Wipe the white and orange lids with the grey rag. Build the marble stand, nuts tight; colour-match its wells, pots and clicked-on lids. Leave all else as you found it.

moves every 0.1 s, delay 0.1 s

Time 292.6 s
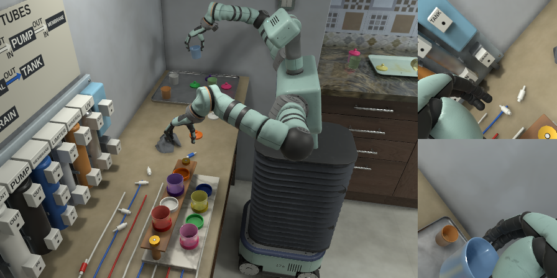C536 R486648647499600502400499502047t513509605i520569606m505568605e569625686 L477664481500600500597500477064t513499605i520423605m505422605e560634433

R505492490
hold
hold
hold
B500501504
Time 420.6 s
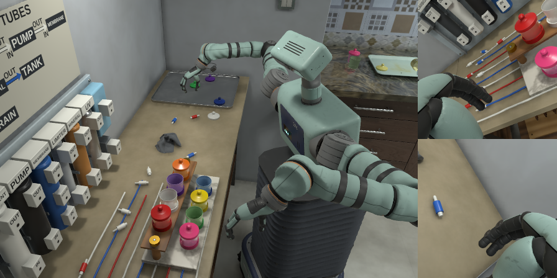C536 R480688618500600498402499480040t512513604i520566605m505566606e574646634 L522664385500600500598500519064t513499605i520423605m505422605e617634376

R501507552501506500500e501504500
R502506553501506500500e498503500
R502506553501506500500e493503501
R502507552502506500500e490503501
R503506552502506500500e486500501
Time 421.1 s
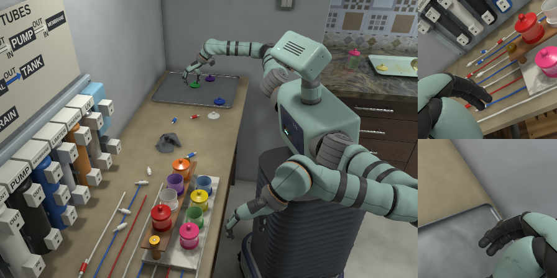C536 R480692645500600498401500490040t512513604i520566605m505566606e574649634 L522664385500600500598500519064t513499605i520423605m505422605e617634376

R503507552501506500500e483501500
R502509549501506500500e479502500
R502512544502506500500
R502512532502504500500
R501512518
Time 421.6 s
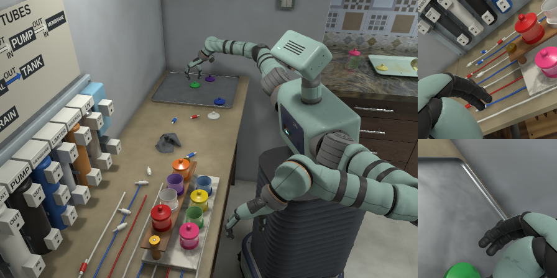C536 R482700674500600499400500501040t512513604i520566605m505566606e565650634 L522664386500600500598500519064t513499605i520423605m505422605e617634376

R500506507
R500500501501501500500
hold
hold
hold
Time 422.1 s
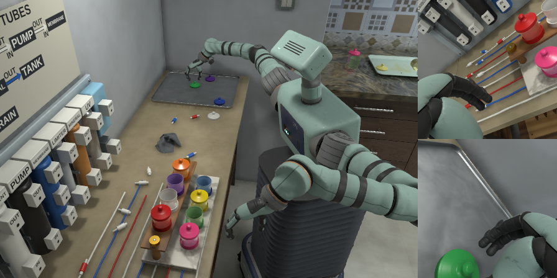C536 R482702677500600500400500502040t512513604i520566605m505566606e561651634 L522664386500600500598500519064t513499605i520423605m505422605e617634376

hold
R501498499
R501498498
hold
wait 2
R502501499t500505500i500494500m500494500
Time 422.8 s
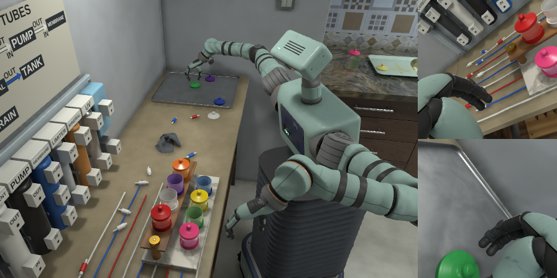C536 R481702677500600500400500502040t512513604i520566605m505566606e561651634 L522664386500600500598500519064t513499605i520423605m505422605e617634376

R502505499500500501500
R502507500t500505500e501510501
R502508500t500504500i500494500m500494500e500516499
R501507499t500504500i500494500m500494500e501514498
R500504499t500504500i500494500m500494500e499508499
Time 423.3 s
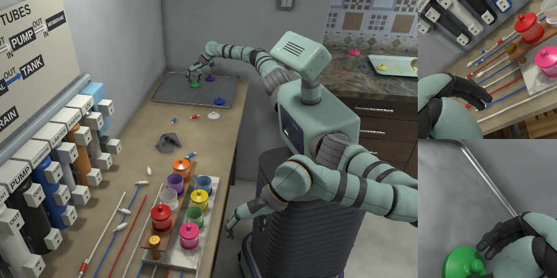C536 R482707677500600500400500502027t512519604i520558606m505558606e562655634 L522665386500600500598500519064t513499605i520423605m505422605e617634376

Rt500504500i499494500m500494500
Rt500504500i500494500m500494500
Rt500504500i500494500m500494500
Rt500504500i500494500m500494500
Rt500505500i500494500m500494500
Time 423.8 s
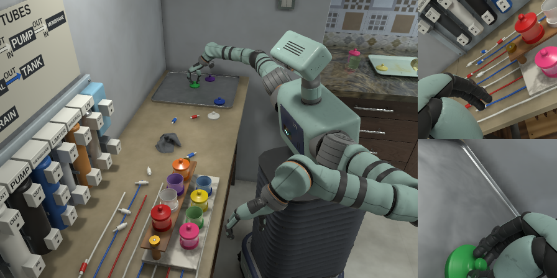C536 R481708677500600500400500502012t512524605i520549606m505549606e562657634 L522664386500600500598500519064t513499605i520423605m505422605e617634376

Rt500501500i500493500m500494500
R502499500t500504499i499497499m500498499
Rt501511497i498496498m500496497
Rt502518494i498495497m499495496
Rt502516495
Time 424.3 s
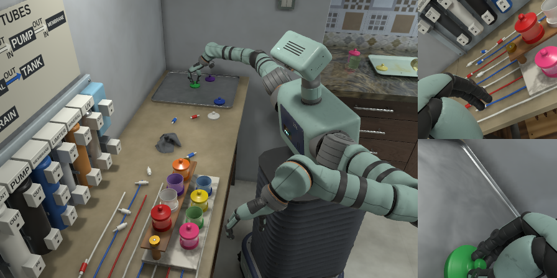C536 R482707677500600500400500502007t513525605i520545606m505545606e562657634 L522664386500600500598500519064t513499605i520423605m505422605e617634376

Rt501511497i499496498m499496498
Ri499495498
hold
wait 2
R502498500
hold
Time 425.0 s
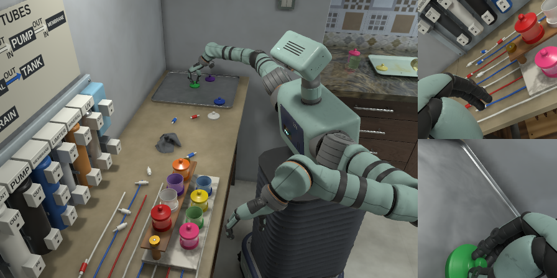C536 R482708677500600500400500502006t513527604i520545605m505546605e562657634 L522664386500600500598500519064t513499605i520423605m505422605e617634376

hold
hold
R501489498
R500480495
R499477482500498500500
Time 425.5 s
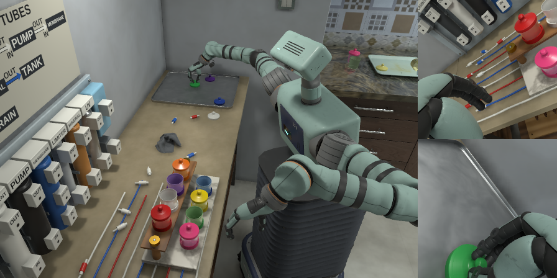C536 R482705677500600500400500502006t513527604i520545605m505546605e562656634 L522664386500600500598500519064t513499605i520423605m505422605e617634376

R498478468500497500500
R497481457500496500500t500511497
R496484451500495500500t500513495i498494497m500495497
R496487448499495500500t500514495i498493497m500494497
R496489447499495500500t500515495
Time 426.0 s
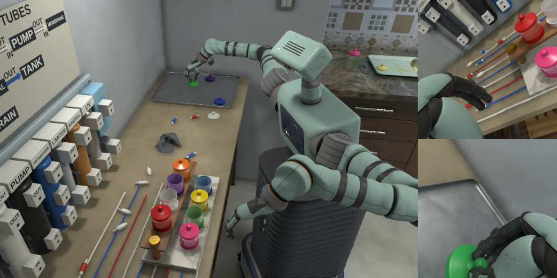C536 R480695656500600501400500496006t512527604i520545605m505546605e571651634 L522664386500600500598500519064t513499605i520423605m505422605e617634376

R496489447499495500500m500493497
R496488446499495500500
R497488446499495500500
R497488446499495500500e495494500
R497488447499495500500e491495500
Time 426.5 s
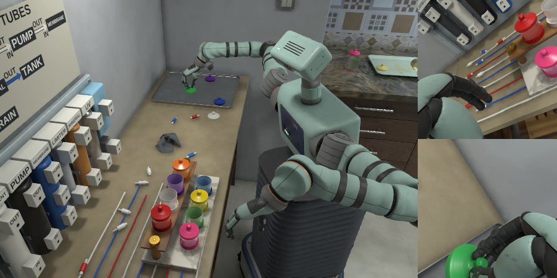C536 R477690627500600501401500487005t512528604i520545605m505546605e574646634 L522664386500600500598500519064t513499605i520423605m505422605e617634376

R498489447499495500500e488493500
R498489447499494500500e486492500
R498488447499494500500e481490499
R499488448499495500500e479489498
R500488448499495500500e475488496
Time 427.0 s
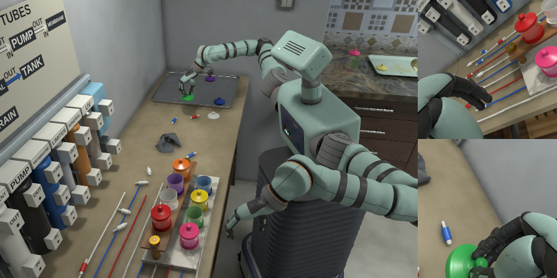C536 R476684598500600500403500477005t512528604i520545605m505546605e567642634 L522664385500600500598500519064t513499605i520423605m505422605e617634376

R500489447499495500500e473486495
R500488448499495500500e469485492
R500488448499495500500
R501489448499495500500
R502489448499495500500
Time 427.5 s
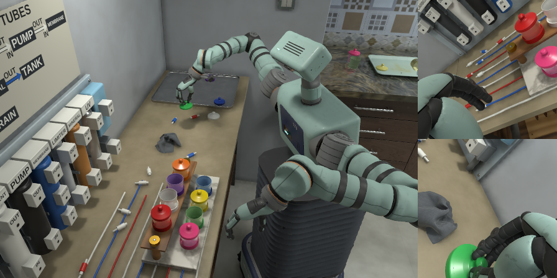C536 R475678568500600500405500468005t512528604i520545605m505546605e551635630 L522664385500600500598500519064t513499605i520423605m505422605e617634376

R502489449499495500500
R502488449499495500500
R502488448499495500500e465477471
R503489448499495500500
R504488449500495501500
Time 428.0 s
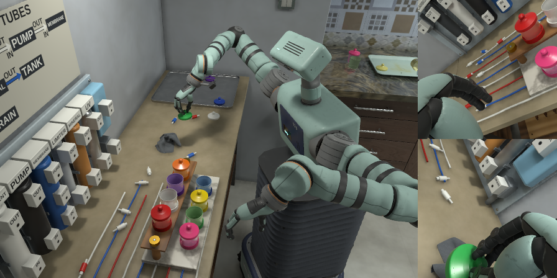C536 R476673542501600500408501461005t512528604i520545605m505546605e531624618 L522664385500600500598500519064t513499605i520423605m505422605e617634376

R504488449499495500500
R504489448499495500500
R504489449499495501500
R505488449499495501500
R505488449499495500500e484486455
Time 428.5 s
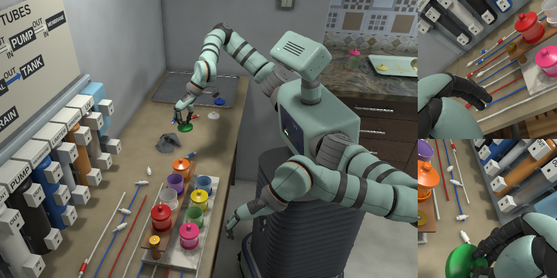C536 R477668513501600500412500452005t512528604i520545605m505546605e516613596 L522665385500600500598500519064t513499605i520423605m505422605e617634376

R505488449499495500500
R506488450499495500500
R506489450499495501500
R506489450499495501500
R506488450499496500500
